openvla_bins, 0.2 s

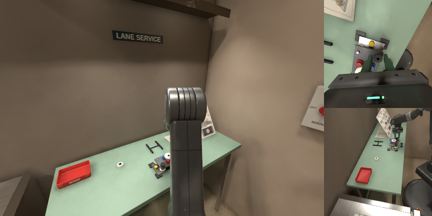R 110 291 772, 0 94 35, 80 21 -56, 33. Base. Camera 606, 0 -94 -35

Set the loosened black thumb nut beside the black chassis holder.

128 128 128 129 188 150 0 128 128 128
